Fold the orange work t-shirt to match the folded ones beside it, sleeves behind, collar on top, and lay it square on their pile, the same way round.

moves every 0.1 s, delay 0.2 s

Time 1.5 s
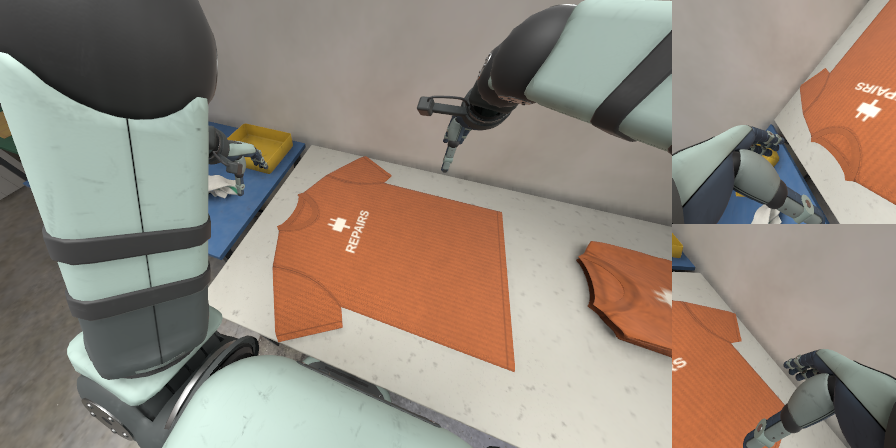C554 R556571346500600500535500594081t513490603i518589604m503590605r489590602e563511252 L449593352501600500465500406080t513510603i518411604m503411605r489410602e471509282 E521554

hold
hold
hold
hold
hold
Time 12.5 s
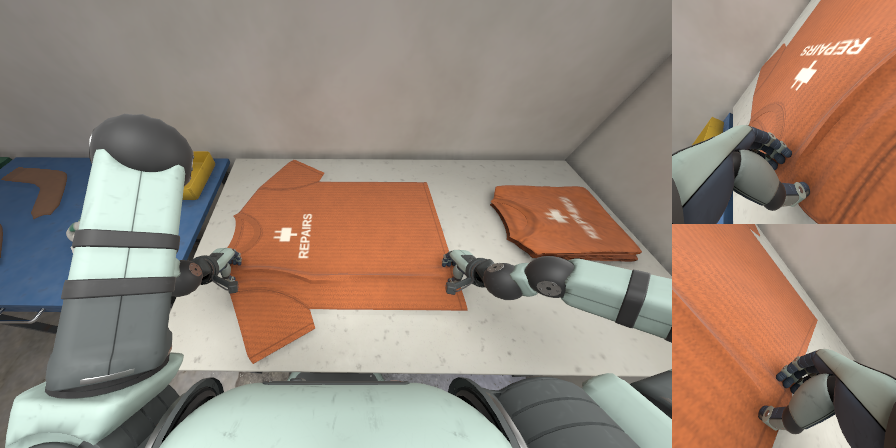C554 R578649316500600501502499600037t513514604i517563606m503564605r490565602e622561253 L426650318500600501498501400037t513486604i517437605m504436605r490436602e444542303 E500554

Rt501512499i500493499m500497500r500494500 Lt500489498i500507499m500502499r500506500
Rt501522496i500488498m500494499r500494500 Lt501482496i500511498m500504499
Rt502529491i500484496m500492498 Lt502476493i500514497m500507498
Rt502523492i500486496m500492498r500496500 Lt502479493i500513497m500507499r500503500
Rt501509497i500492498r500495500 Lt501489497i500508499r500504500
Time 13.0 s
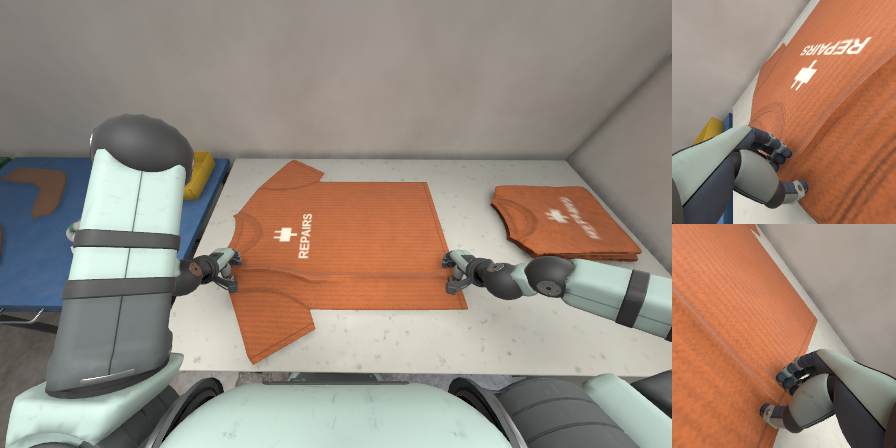C554 R578649316500600500502500600026t513521603i517559605m504561605r490560602e622561253 L426650318500600501498501400028t513479604i517440605m504438604r490441602e444541303 E500554

Rt500498502i500497500m500498501r500495500 Lt500500501i500503500m500502501r500505500
Rt499495503i500498501m500500502r500496500 Lt499506503i500501501r500505500
hold
Rt499494502i500501501m500502501r500501500 Lt499507503i500498501m500499501r500499500
Rt499490502i500505501m500504501r500505500 Lt499510503i500495501m500497501r500495500
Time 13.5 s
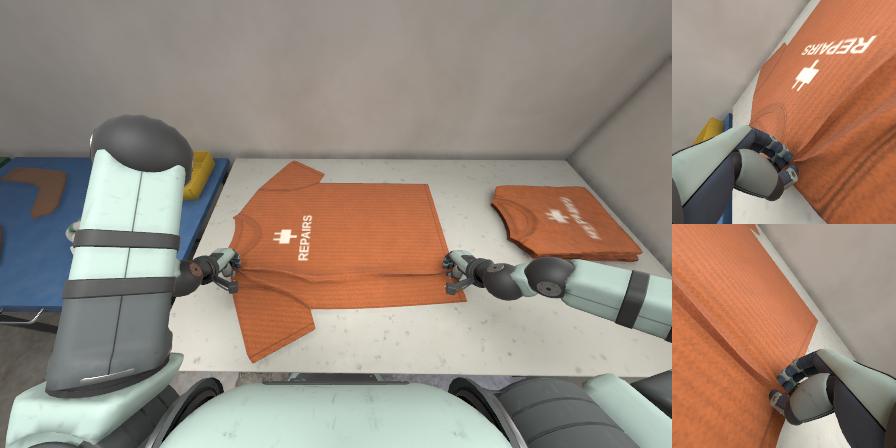C554 R578650316500600500503500600007t514534601i518552604m504554604r490553602e622561252 L426650318500600501498501400006t514466601i517448604m504445604r490446602e444542303 E500554

Rt499489502i500507501m500505501r500506500 Lt499511502i500493501m500496501r500494500
Rt500490502i500507501 Lt499510501i500493501m500496501r500495500
Rt500491501i500506501m500504501 Lt499509501i500493501m500497501
Rt500495501i500503501m500501501r500499500 Lt500505501i500496501m500500501r500501500
Rt500497501i500504501m500502501r500499500 Lt500499501i500498501m500499501r500503500
